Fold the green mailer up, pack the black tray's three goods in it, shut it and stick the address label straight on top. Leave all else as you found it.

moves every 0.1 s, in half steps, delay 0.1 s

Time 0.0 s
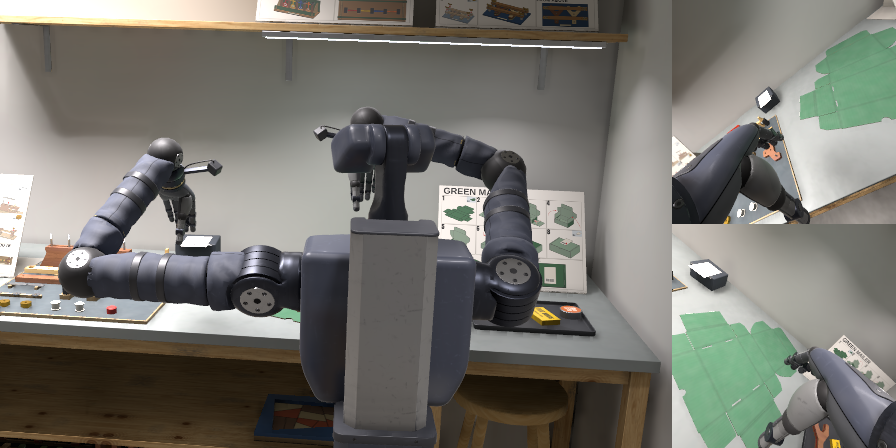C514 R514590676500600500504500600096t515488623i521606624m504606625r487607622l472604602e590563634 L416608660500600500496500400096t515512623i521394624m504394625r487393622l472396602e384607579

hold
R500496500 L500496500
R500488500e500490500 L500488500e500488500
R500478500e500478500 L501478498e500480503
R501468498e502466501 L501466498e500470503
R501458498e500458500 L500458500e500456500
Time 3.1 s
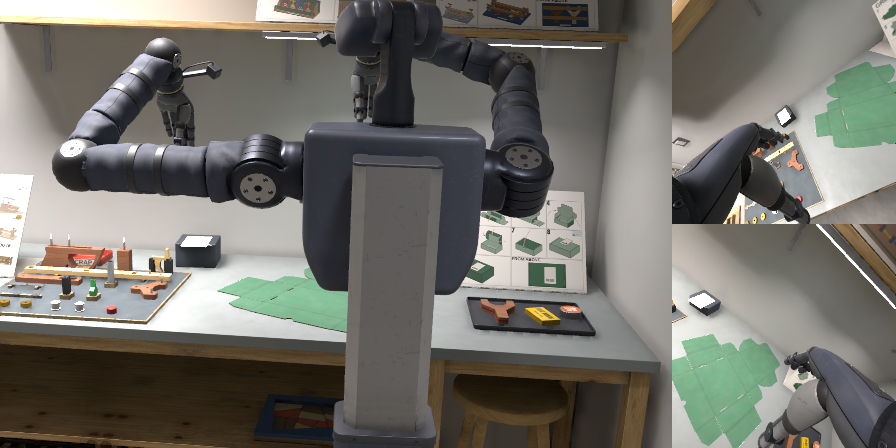C514 R514539677500600500504500600096t515488623i521606624m504606625r487607622l472604602e590513634 L416557660500600500496500400096t515512623i521394624m504394625r487393622l472396602e384557579

hold
B500500497
B500500491
B500500484
B500500477
L504498501 B500500470
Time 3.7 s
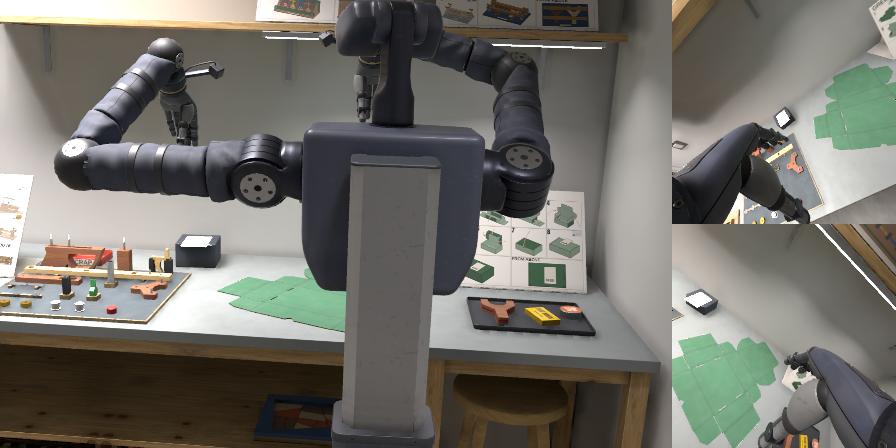C514 R517539677500600500507500600096t515488623i521606624m504606625r487607622l472604602e592513632 L418557662500600500493500400096t515512623i521394624m504394625r487393622l472396602e385557582

B500500463
R503500500 B500500457
L502500501 B500500452
R503500500 B500500446
L503498500 B500500441
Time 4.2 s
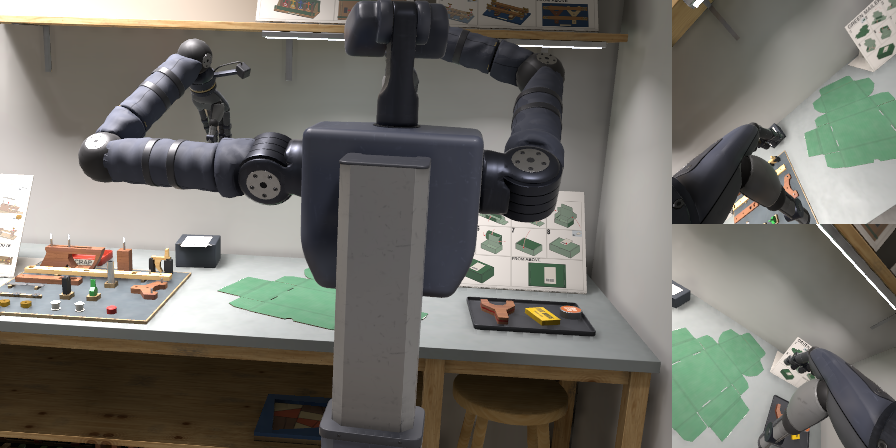C514 R536539676500600500521500598096t515488623i521606624m504606625r487607622l472604602e603513622 L436557676500600500479500402096t515512623i521394624m504394625r487393622l472396602e391556601

B500500436
R504498498 B500500432
L503500500 B500500427
B500500424
B500500421
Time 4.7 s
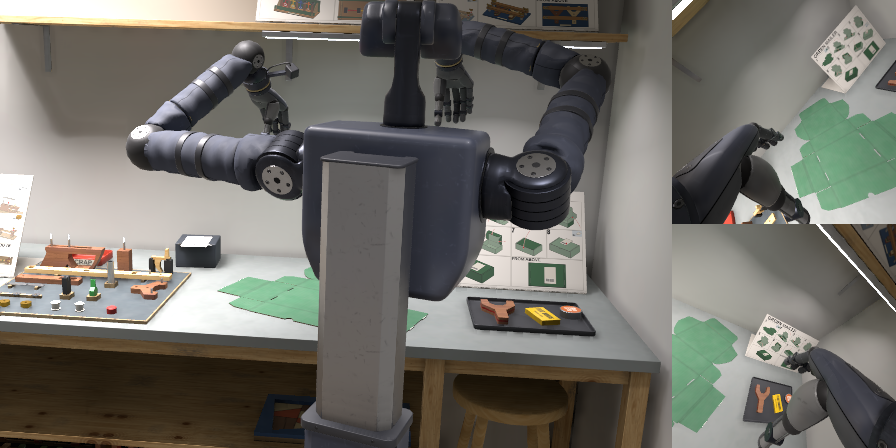C514 R566539669500600500544500590096t515488623i521606624m504606625r487607622l472604602e618513599 L469557693500600500456500410096t515512623i521394624m504394625r487393622l472396602e407554630

B500500419
B500500417
B500500415
B500500414
B500500414
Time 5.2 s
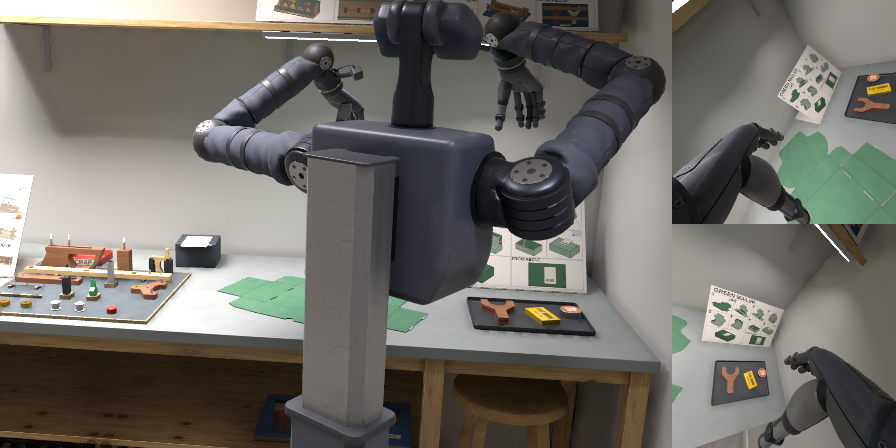C514 R600539650500600500569500572096t515488623i521606624m504606625r487607622l472604602e629513568 L515557702500600500431500428096t515512623i521394624m504394625r487393622l472396602e436554661

B500500415
B500500415
B500500417
B500500419
B500500422
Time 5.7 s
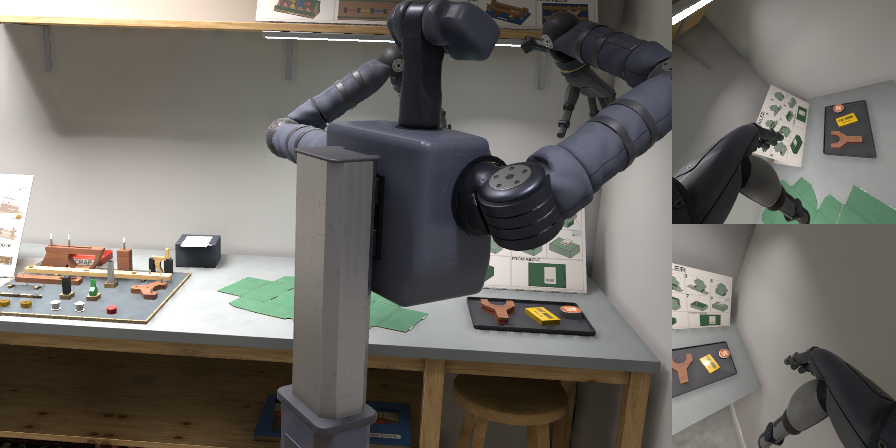C514 R628539620500600500588500547096t515488623i521606624m504606625r487607622l472604602e629513533 L563557696500600500412500453096t515512623i521394624m504394625r487393622l472396602e476554682

B500500425
B500500428
B500500432
B500500437
B500500443
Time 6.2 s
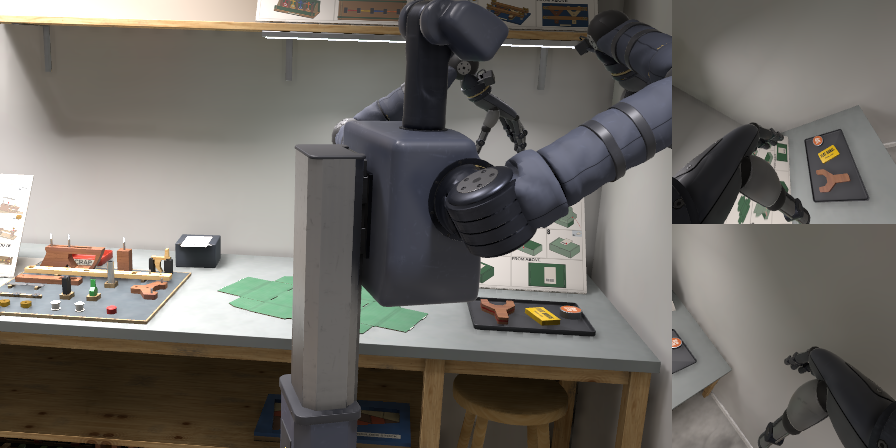C514 R643539588500600500598500521096t515488623i521606624m504606625r487607622l472604602e621513504 L602557679500600500402500479096t515512623i521394624m504394625r487393622l472396602e514554690

R499500502 B500500448
B500500454
L497500503 B500500460
B500500466
R499500502 B500500472
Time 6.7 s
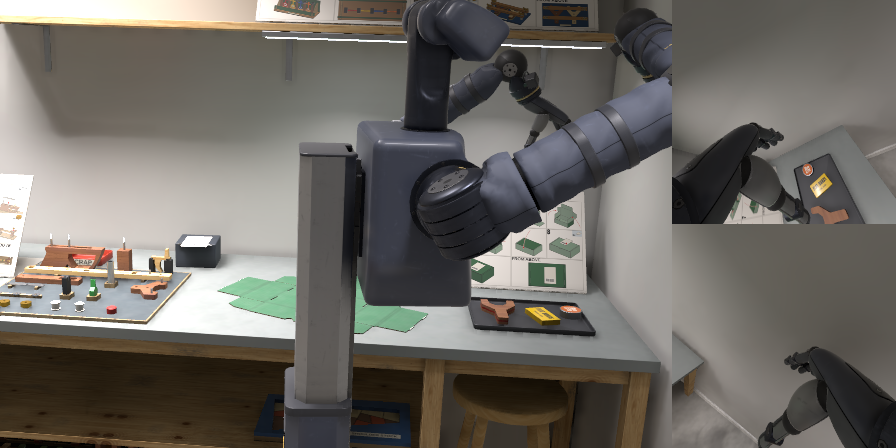C514 R648539565500600500600500503096t515488623i521606624m504606625r487607622l472604602e611513487 L625557662500600500400500498096t515512623i521394624m504394625r487393622l472396602e541555689

B500500479
L497498500 B500500486
R497498503 B500500493
B498500498
L499500502 B491500499
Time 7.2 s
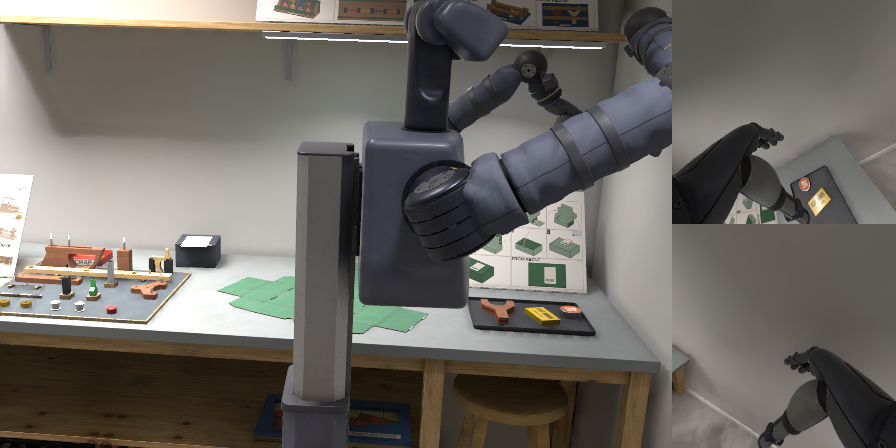C514 R649539556500600500600500495096t515488623i521606624m504606625r487607622l472604602e606513481 L632557654500600500400500505096t515512623i521394624m504394625r487393622l472396602e551555687

B482500498
R493498499 B472500497
B464500496
B456500495
B449500494
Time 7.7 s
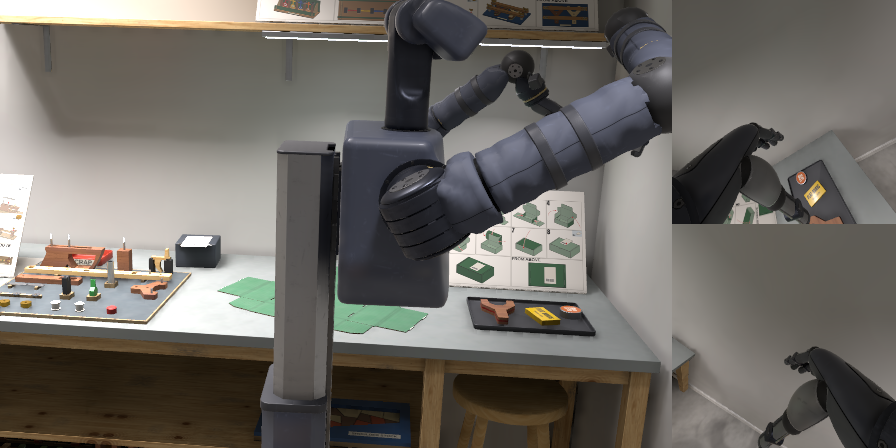C514 R638540556500600500600500495096t515488623i521606624m504606625r487607622l472604602e594513481 L622557654500600500400500506096t515512623i521394624m504394625r487393622l472396602e541556687

L497500500 B443500493
B439500492
B435501492
B431501491
B429501492
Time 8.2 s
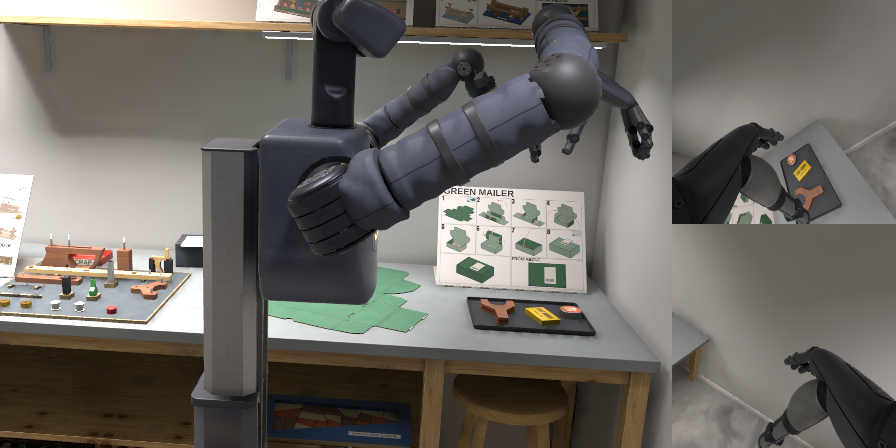C514 R607540554500600500600500492096t515488623i521606624m504606625r487607622l472604602e562513481 L594557654500600500400500508096t515512623i521394624m504394625r487393622l472396602e514556688

B429500493
B430500493
R502500501 B433500492
B436501491
B440500493
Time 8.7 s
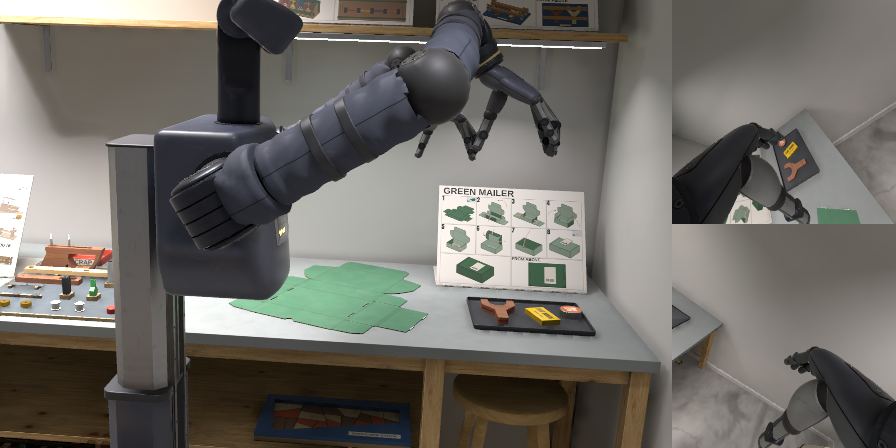C514 R569539555500600500599500489096t515488623i521606624m504606625r487607622l472604602e522513482 L558557654500600500401500511096t515512623i521394624m504394625r487393622l472396602e480556691

B445500495
B452500495
B460500494
B468500496
B476500497
